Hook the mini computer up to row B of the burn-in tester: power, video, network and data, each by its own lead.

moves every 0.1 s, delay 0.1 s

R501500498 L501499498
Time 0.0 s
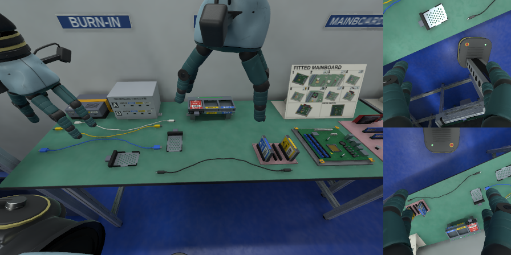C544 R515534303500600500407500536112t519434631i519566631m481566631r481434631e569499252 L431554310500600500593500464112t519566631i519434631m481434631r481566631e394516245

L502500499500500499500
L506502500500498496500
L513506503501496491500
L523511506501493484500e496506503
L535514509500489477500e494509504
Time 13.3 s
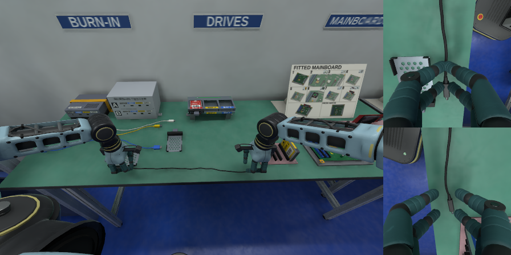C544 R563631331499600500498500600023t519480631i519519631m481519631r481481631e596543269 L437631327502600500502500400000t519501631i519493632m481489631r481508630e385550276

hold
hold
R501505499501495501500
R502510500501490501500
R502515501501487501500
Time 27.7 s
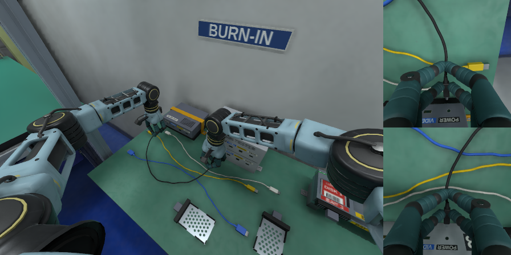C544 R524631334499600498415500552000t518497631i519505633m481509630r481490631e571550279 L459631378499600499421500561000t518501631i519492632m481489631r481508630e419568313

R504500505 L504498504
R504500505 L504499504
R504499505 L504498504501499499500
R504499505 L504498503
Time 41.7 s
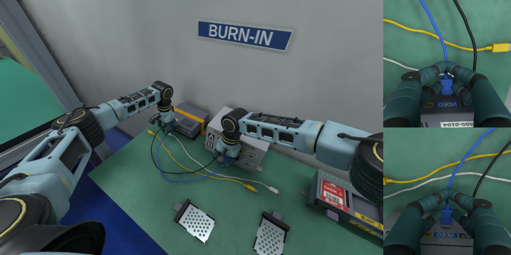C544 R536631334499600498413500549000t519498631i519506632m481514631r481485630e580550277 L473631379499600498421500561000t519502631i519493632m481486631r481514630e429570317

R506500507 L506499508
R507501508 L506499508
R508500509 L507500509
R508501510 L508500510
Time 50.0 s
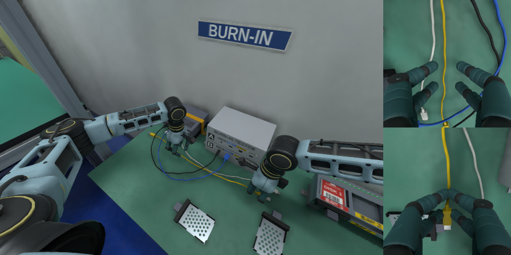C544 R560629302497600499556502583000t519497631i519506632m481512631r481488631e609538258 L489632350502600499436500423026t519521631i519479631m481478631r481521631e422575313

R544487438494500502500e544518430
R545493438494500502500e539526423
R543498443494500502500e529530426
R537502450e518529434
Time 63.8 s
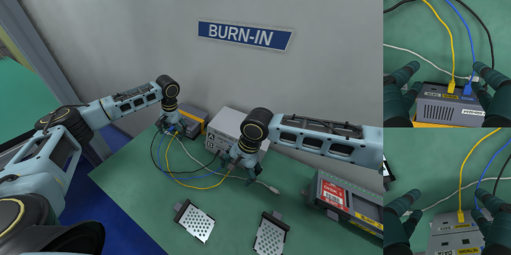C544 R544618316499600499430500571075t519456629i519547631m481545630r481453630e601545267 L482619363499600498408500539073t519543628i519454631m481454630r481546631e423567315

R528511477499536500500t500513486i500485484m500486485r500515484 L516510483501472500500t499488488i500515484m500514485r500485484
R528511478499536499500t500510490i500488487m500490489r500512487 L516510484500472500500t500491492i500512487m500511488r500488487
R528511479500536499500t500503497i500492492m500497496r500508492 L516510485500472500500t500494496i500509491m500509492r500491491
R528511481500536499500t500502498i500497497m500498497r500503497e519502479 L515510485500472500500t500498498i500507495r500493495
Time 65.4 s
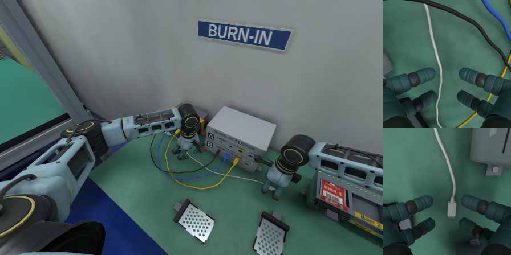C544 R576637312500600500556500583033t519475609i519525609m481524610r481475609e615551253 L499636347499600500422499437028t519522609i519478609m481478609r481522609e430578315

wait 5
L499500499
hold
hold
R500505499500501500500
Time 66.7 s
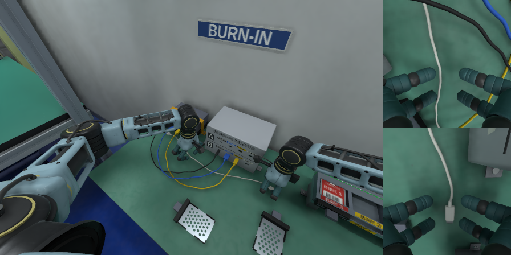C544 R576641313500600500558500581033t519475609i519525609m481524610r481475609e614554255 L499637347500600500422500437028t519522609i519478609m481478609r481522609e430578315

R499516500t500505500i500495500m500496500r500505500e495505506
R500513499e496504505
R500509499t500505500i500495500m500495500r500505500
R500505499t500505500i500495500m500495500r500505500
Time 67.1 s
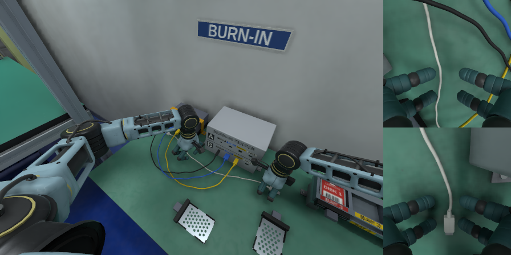C544 R576646314500600500559500581025t519479609i519521609m481521609r481479609e613555256 L499637347500600500422500437028t519522609i519478609m481478609r481522609e430578315

Rt500505500i500495500m500495500r500505500
Rt500505500i500495500m500495500r500505500
Rt500505500i500495500m500495500r500505500
Rt500505501i500495501m500496501r500504501
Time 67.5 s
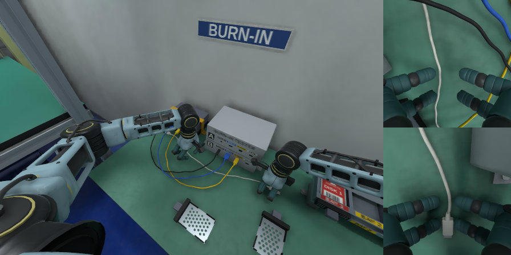C544 R577645314500600500559500581014t519485609i519515608m481516608r481484608e613555257 L499636347500600500422500437028t519522609i519478609m481478609r481522609e430578315

Rt500504501i500496501m500501501r500499501
Rt500505501i500496501
Rt500505500i500495500
Rt500505500i500495500
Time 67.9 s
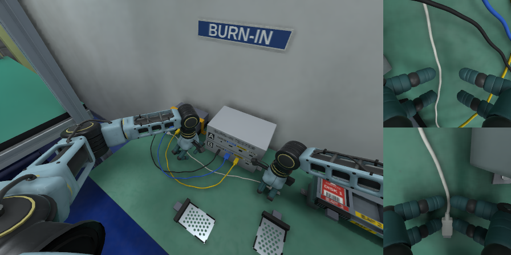C544 R577645314500600500559500581002t519492609i519510609m481515608r481485609e613555257 L499636347500600500422500437028t519522609i519478609m481478609r481522609e430578315

Rt500505501i500495501
Rt500505500i500497500
Rt500506494i500489492m500489493r500511493
Rt500512487i500480480m500479482r500521482
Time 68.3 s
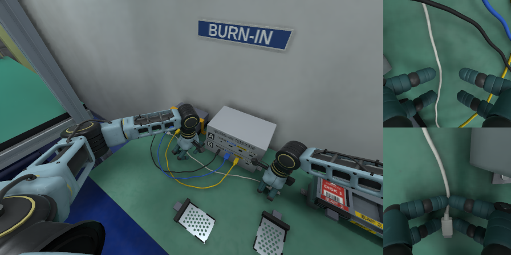C544 R577645314499600500559500581000t518495610i519509610m481516609r481484609e613555256 L499636347500600500422500437028t519522609i519478609m481478609r481522609e430578315

Rt500516481i500475470m500475473r500525473
R500502498500500499500t500516484i500476473m500477476r500524475
hold
hold
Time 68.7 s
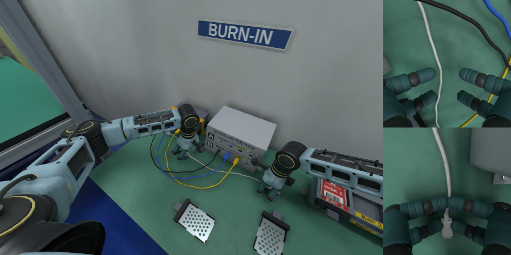C544 R577646314500600500559500581000t519496607i519507608m481512607r481487607e613555256 L499636347500600500422500437028t519522609i519478609m481478609r481522609e430578315

hold
R498495497
R496487494
R490478488
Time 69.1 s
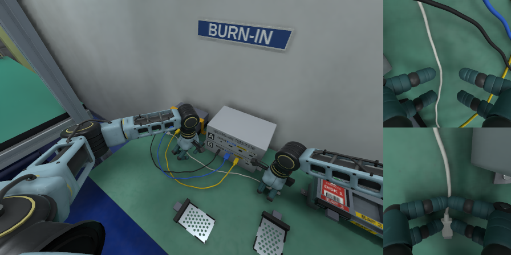C544 R576645313500600500559500581000t519496608i519507608m481512607r481487607e613554256 L499636347500600500422499437028t519522609i519478609m481478609r481522609e430578315

R483472481499500500500
R475472470497502502500
R469473461494503505500
R466477454492504507500t500517483m500485487r500515488e507490489
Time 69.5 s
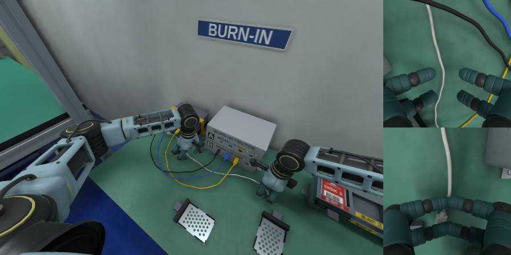C544 R569636305498600498560502580000t519496608i519507608m481504601r481496601e616550252 L499636347500600500422500437028t519522609i519478609m481478609r481522609e430578315

R467480449491504508500i500476473m500485488e508492487
R471484445490505508500m500485487e510495484
R477487441490505509500m500484485r500516485e513500478
R487491438489505509500i500476472m500484484e517502470
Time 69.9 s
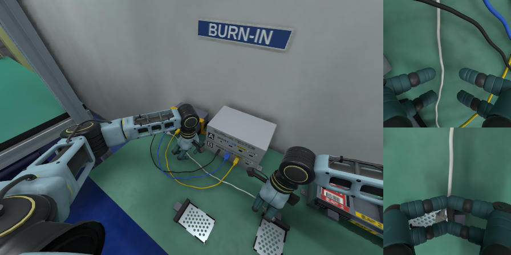C544 R560630290490599490563514576000t519496608i519507608m481505604r481495603e618548249 L499636347500600499422500437028t519522609i519478609m481478609r481522609e430578315

R496493436489505509500e519503462
R508495436489505509500
R517497438490504508500
R526498442490504508500
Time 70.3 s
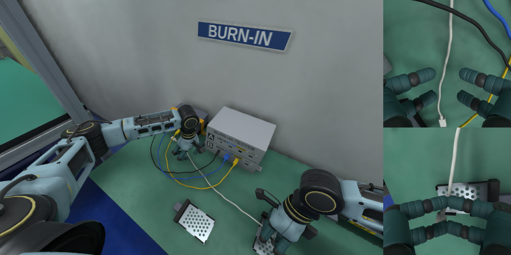C544 R559629269480596480565528570000t519496608i519507608m481505604r481496603e624550236 L499637347500600499422500437028t519522609i519478609m481478609r481522609e430578315

R531499446490504508500
R531500454491504507500
R528500463493503505500
R522500473
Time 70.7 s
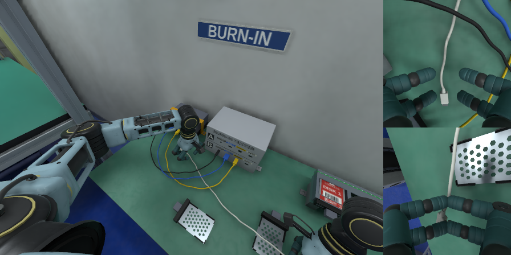C544 R570629251469591472566541563000t519496608i519507608m481505604r481496603e629555208 L499637347500600500422500437028t519522609i519478609m481478609r481522609e430578315

R516500481
R509500488
hold
hold
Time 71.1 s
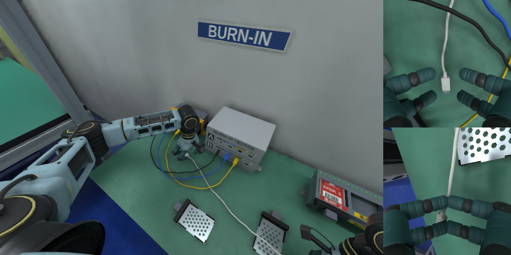C544 R574629247468590471566543562000t519496608i519507608m481505604r481496603e628556200 L499638347500600500422500437028t519522609i519478609m481478609r481522609e430578315

hold
hold
L501505499500498500500
L502511499500495500500
L503515499501494500500
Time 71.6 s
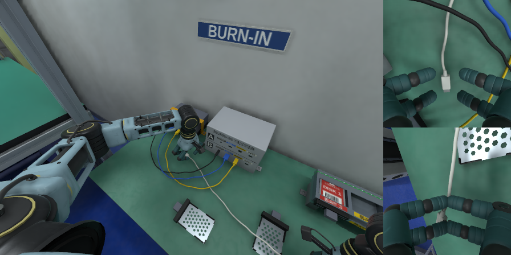C544 R574629246469590470566543562000t519496608i519507608m481505604r481496603e628556199 L499638347500600500422500437028t519522609i519478609m481478609r481522609e430579315

L503517499501494500500
L502516499
L500516499500497499500t500495500i500505500m500505500r500495500
L499513499
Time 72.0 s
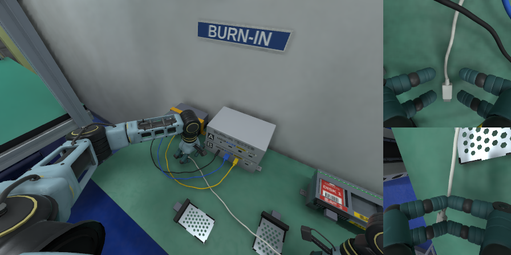C544 R574629246469590470566543562000t519496608i519507608m481505604r481496603e628556199 L500643347499600500427500432028t519522609i519478609m481478609r481522609e431581315

L499510499t500495500i500505500m500505500r500495500
Lt500495500i500505500m500505500r500495500
Lt500495500i500505500m500505500r500495500
Lt500495500i500505500m500505500r500495500
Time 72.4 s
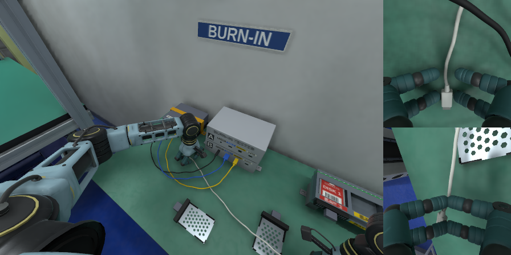C544 R574629246469590470566543562000t519496608i519507608m481505604r481496603e628556200 L500646348500600500428500431016t519516609i519484609m481483609r481516609e432582315

Lt500495500i500505500m500499500r500501500
Lt500495500i500505500
Lt500495500i500505500
L499503499t500496501i500504501m500499501
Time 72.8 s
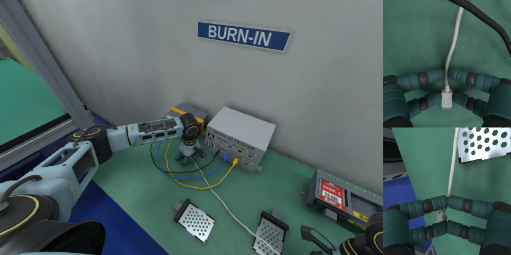C544 R574629246469590470566543562000t519496608i519507608m481505604r481496603e628556200 L501647348500600500428500431002t519508608i519491608m481485608r481515608e432582315

Lt500496501i500504501
Lt500495500i500505500
Lt500497498i500505497m500505498r500495498
Lt500490491i500516486m500517488r500484488
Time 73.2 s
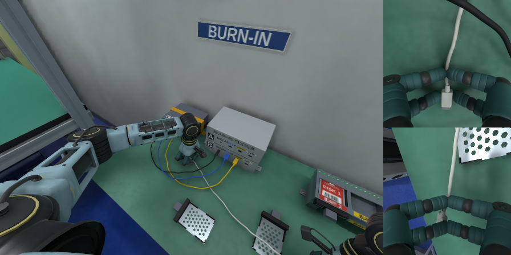C544 R574629247469590470566543562000t519496608i519507608m481505604r481496603e628556200 L501646348501600500428500431000t519506610i519492609m481484609r481516609e432582315

Lt500485484i500523475m500524477r500477478
Lt500483482i500524472m500524474r500476475
Lt500484484i500523474m500523476r500477476
hold
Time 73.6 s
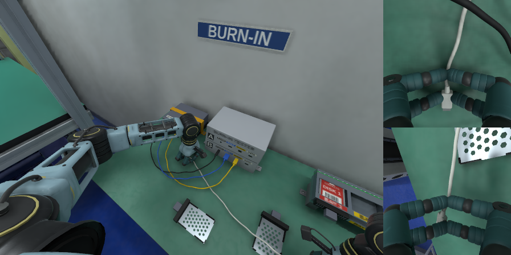C544 R574629246469590470566543562000t519496608i519507608m481505604r481496603e628556200 L501647347501600500428500431000t519505607i519494607m481488607r481512607e432582314

hold
hold
R496499507
R492499514500499500500
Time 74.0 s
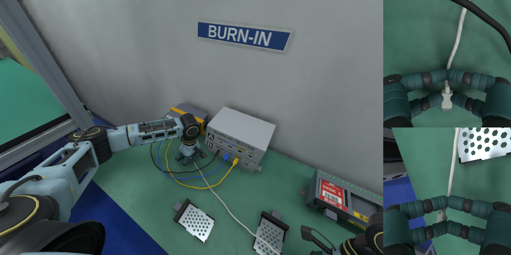C544 R574629246469590470566543562000t519496608i519507608m481505604r481496603e628556200 L501647347500600500428500431000t519505607i519494607m481488607r481512607e432582314

R487499524502495499500
R484499532505490498500
R480499540509484497500
R477499547511478496500 L499501499500501500500
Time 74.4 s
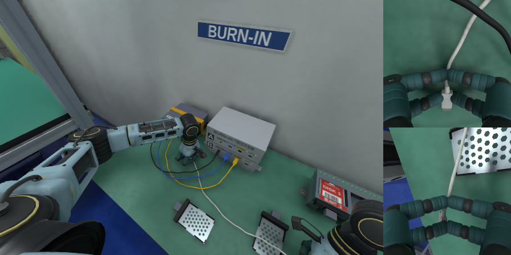C544 R570629255472591470562540568000t519496608i519507608m481505604r481496603e629553216 L501647347500600500428500431000t519505607i519494607m481488607r481512607e432582314

R475499550513475496500 L498497500500504500500
R475500552514474496500 L496492502500508500500
R476501553515474496500 L494486504500514500500
R477503552515473495500 L492482504501519500500
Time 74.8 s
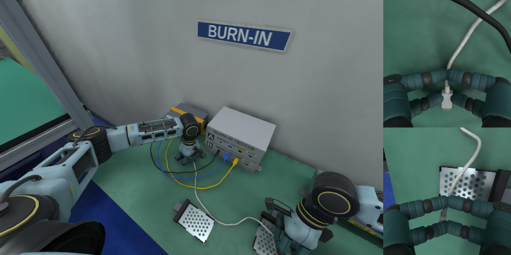C544 R564629269483595476544529585000t519496608i519507608m481505604r481496603e626551232 L500646347500600500425500434000t519505608i519494607m481488607r481512607e431582314

R478506552514473495500 L489481504501525500500
R479508552514473495500 L486483504500530500500
R481513551514474495500 L483486504500533501500
R483517547514475496500 L481489503500534501500
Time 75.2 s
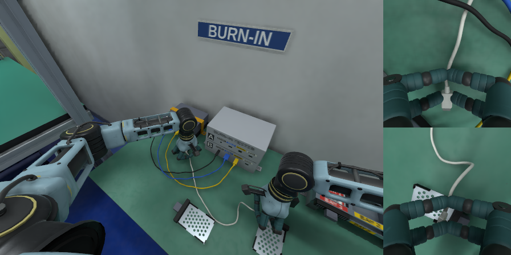C544 R557631287494599487517514598000t519496608i519507608m481505604r481496603e617551250 L497641349501600501411501455000t519505608i519494607m481488607r481512607e428579314

R486522539511481497500 L480492503500534501500
R490525530507488498500 L479495503500534500500
R494524519e486510515 L480496505500534500500
R498520510t500517483i500476473 L482497509500533500500e490491499
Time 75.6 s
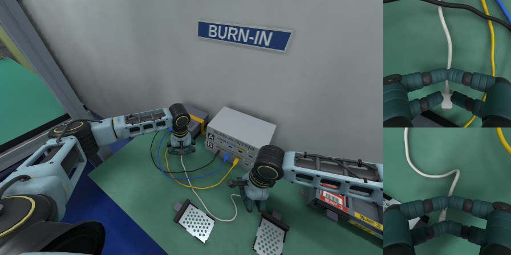C544 R552637301499600498494502600000t519496608i519507608m481505604r481496603e609554260 L491638350500600500400500493000t519505608i519494607m481488607r481512607e423576313

R500513503t500510489i500483482m500490491r500509491 L488498514500533500500
R501506500t500494498i500500495m500505501r500495501 L493498518500532500500i500522475
Rt500484501i500514500m500517505r500483505 L499499519500528501500
R500500499501500500500t500482502i500518501m500518505r500483505 L503499519500524501500
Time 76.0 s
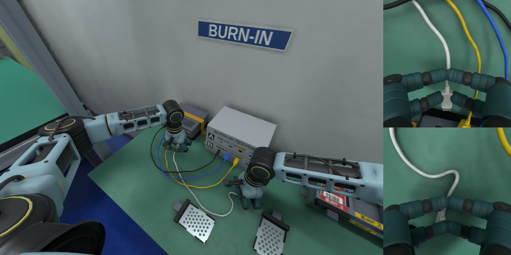C544 R551642304500600499492501600000t519494607i519507608m481506604r481494604e607555262 L486637355501600500405501531000t519505608i519494607m481488607r481512607e421573313

R500500499t500486502r500485505 L504499517500517500500
Rt500494501i500508502r500489503 L504499514501510500500
R501497499t500499500i500502500r500494501 L503499509501505500500
R500493498r500499500
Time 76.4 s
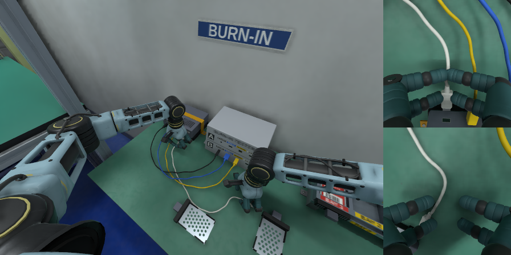C544 R551642304500600500492500600031t519476609i519523609m481523609r481476609e607555262 L487637361500600500415500553000t519505608i519494607m481488607r481512607e426573315

R500490499r500502500
R500490499
R500490499
R500490499i500500501
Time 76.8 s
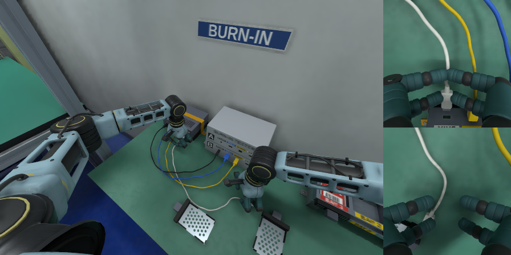C544 R551640304500600500492500600030t519477609i519523609m481523609r481476609e607554262 L487637362500600500416500554000t519505608i519494607m481488607r481512607e426573315

hold
R501496499
hold
hold
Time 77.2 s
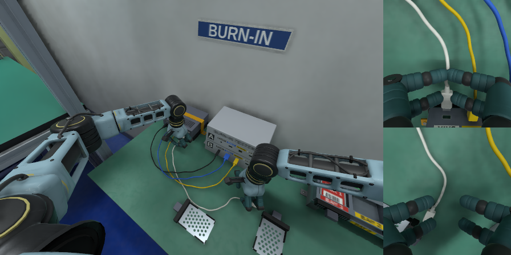C544 R551637304500600500492500600030t519477609i519523609m481523609r481477609e608553261 L487637362500600500416500554000t519505608i519494607m481488607r481512607e426573315

hold
hold
R501499497500503500500t500501500i500498499m500498500r500502499
R503499495500507500500t500504498i500493497m500494497r500506497
R504499493500512500500t500502499i500497498m500497499r500503498
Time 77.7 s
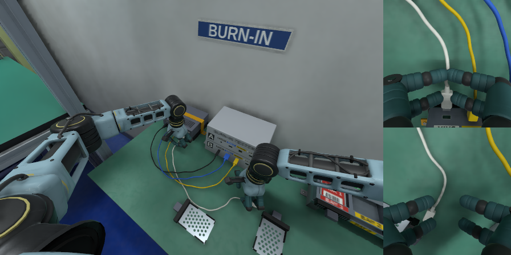C544 R551637304500600500493500600030t519477609i519523609m481523609r481477609e608553261 L487637362500600500416500554000t519505608i519494607m481488607r481512607e426573315

R505499492500516500500t500500501i500501501m500501501r500499501
R506499491500520500500
R506499491500523500500t500499501
R506499491500523500500
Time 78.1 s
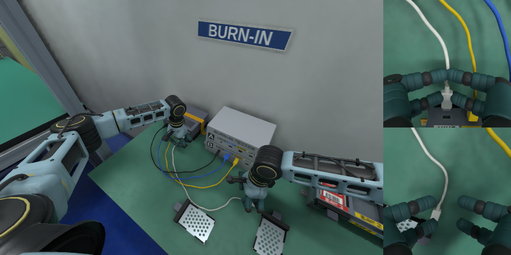C544 R553637302500600500513500599027t519478609i519521609m481522609r481479609e610553259 L487637362500600500416500554000t519505608i519494607m481488607r481512607e426573315

R505500491500520500500
R504500492500515500500
R504500493500510500500
hold
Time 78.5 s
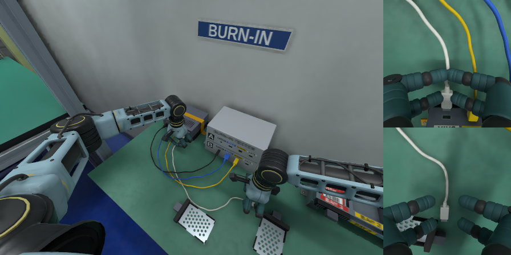C544 R555637299500600500533500594028t519478609i519522609m481522609r481478609e612554257 L487637362500600500416500554000t519505608i519494607m481488607r481512607e426573315

hold
hold
hold
R500505499
R499511499
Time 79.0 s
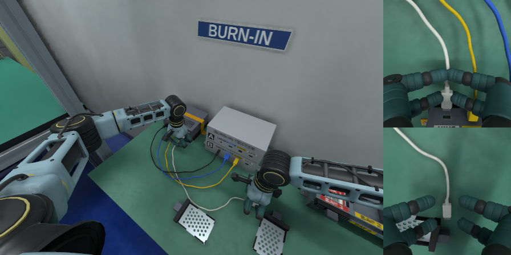C544 R555637299500600500537500593028t519478609i519522609m481522609r481478609e613554256 L487637362500600500416500554000t519505608i519494607m481488607r481512607e426573315

R499515498500499499500
R499517498
R500517499e497505504
R500516499t500505500i500495500m500495500r500505500
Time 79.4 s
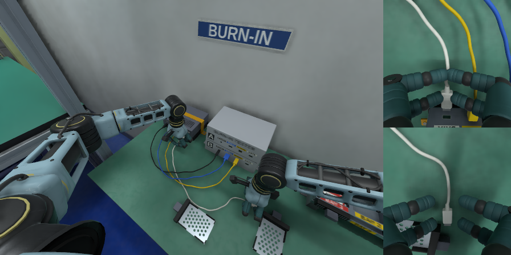C544 R555641298500600500536500593028t519478609i519522609m481522609r481478609e612556257 L487637362500600500416500554000t519505608i519494607m481488607r481512607e426573315

R500513499
R500509499t500505500i500495500m500495500r500505500
Rt500505500i500495500m500495500r500505500
Rt500505500i500495500m500495500r500505500
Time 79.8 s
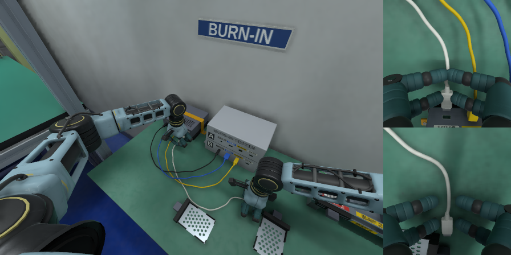C544 R555645299500600500536500593017t519483609i519517609m481517609r481483609e611557258 L487636362500600500416500554000t519505608i519494607m481488607r481512607e426573316

Rt500505500i500495500m500495500r500505500
Rt500505500i500495500m500501500r500499500
Rt500505500i500495500m500501500r500499500
Rt500505500i500495500
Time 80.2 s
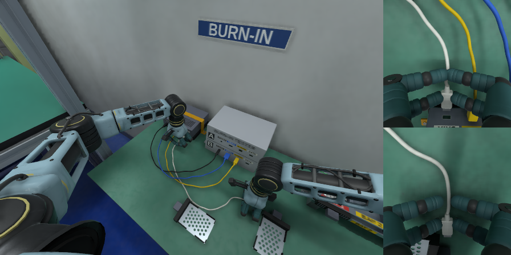C544 R555645299501600500536500593006t519489609i519512609m481514609r481486609e611557259 L487636362500600500416500554000t519505608i519494607m481488607r481512607e427573316

Rt500504501i500496501
Rt500501501i500500501
Rt500506495i500489492m500489493r500511493
Rt500513488i500480481m500479482r500521482
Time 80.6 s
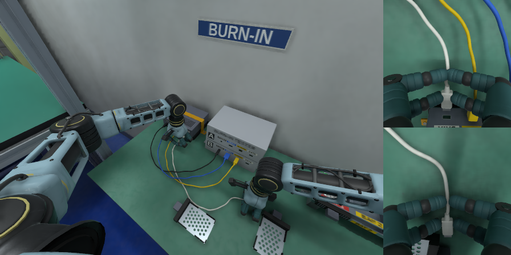C544 R555645299500600500536500593001t519492609i519510609m481516609r481485609e611557259 L487636362500600500416500554000t519505608i519494607m481488607r481512607e426573316

Rt500517482i500476472m500475474r500525474
R501502499500500500500t500516484i500477474r500523475
Rt500514486i500479477m500477476r500523476
Rt500514487i500480478
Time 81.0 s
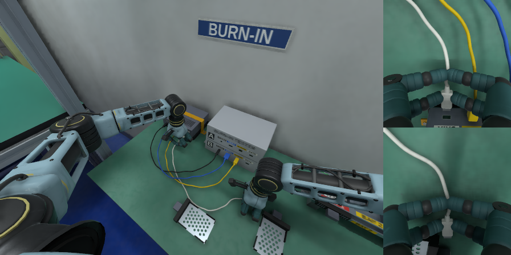C544 R555646299500600500536500593000t519495606i519505606m481512607r481488607e611557258 L487636362500600500416500554000t519505608i519494607m481488607r481512607e426573316

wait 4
R500497501500496500500
R500492503500492500500
R499486505500486500500
R497483506500480500500
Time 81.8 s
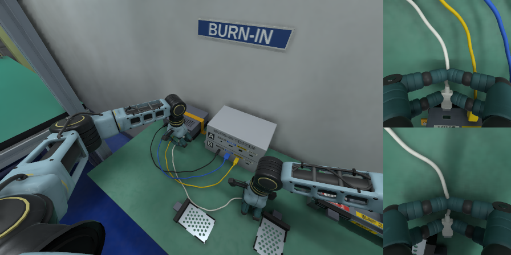C544 R555644299501600500531500595000t519495606i519505606m481512607r481488607e610556259 L487636362500600500416500554000t519505608i519494607m481488607r481512607e426573316

R495481508501474499500
R492482509501470499500
R488485510501467499500e489490511
R486489510500466499500
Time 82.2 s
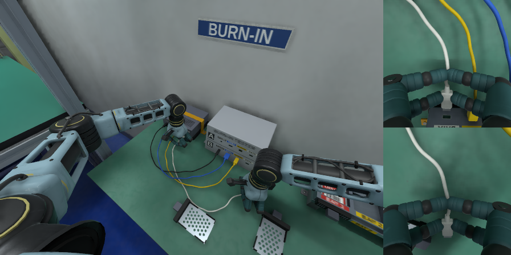C544 R553638303501600501497499600000t519495606i519505606m481512607r481488607e609553261 L487636362500600500416500554000t519505608i519494607m481488607r481512607e426573316

R486493512500465498500
R487496513501466498500
R491498516501466499500
R496499518501466499500
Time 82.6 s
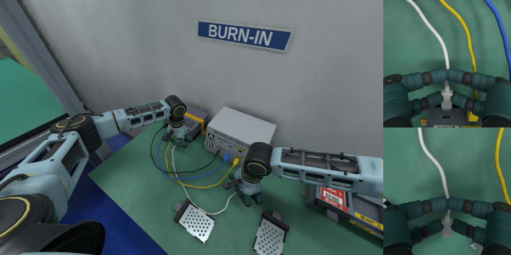C544 R549637307503600502463499593000t519495606i519505606m481512607r481488607e605553264 L487637362500600500416500554000t519505608i519494607m481488607r481512607e426573315

R501500520501466499500
R504499521501467499500e492500506
R507499520501471499500e494500505
R507499518501476499500i500480479e495501504
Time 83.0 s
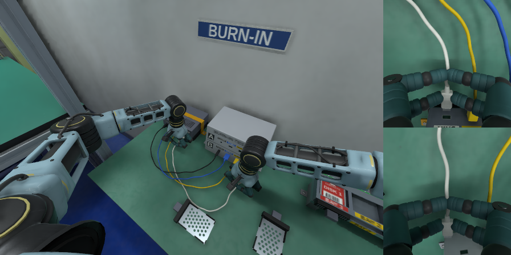C544 R549637314503600503430500572000t519495606i519505605m481512607r481488607e602554266 L487637362500600500416500554000t519505608i519494607m481488607r481512607e426573315

R507500515501483499500e496502503
R506500512501489500500e496501502
R504500508e498502502
Re498501501
